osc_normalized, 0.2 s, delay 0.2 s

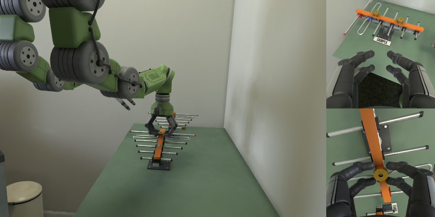R 533 -7 105, 0 0 -100, -57 82 0, 21, tips 19 -19 131, 18 18 131, -18 18 131, -18 -18 131. L 608 329 175, 64 -30 -71, -43 -90 1, 26, tips 18 21 147, 18 -21 147, -18 -21 147, -18 21 146. Base. Camera -179 -788 444, 66 72 -20, 74 -67 4

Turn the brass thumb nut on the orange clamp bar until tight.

[-0.002, 0.004, -0.004, -0.002, 0.003, 0.652, 0.87, 0.001, 0.011, 0.002, 0.000, -0.015, 0.000, 0.000, -0.015, 0.000, 0.000, 0.015, 0.000, 0.000, 0.000, 0.000, 0.000, 0.000, 0.000, 0.58, 0.000, 0.000, 0.000, 0.000, 0.000, 0.000, 0.000, 0.000, 0.000, 0.000, 0.000, 0.000, 0.000, 0.000, 0.000]
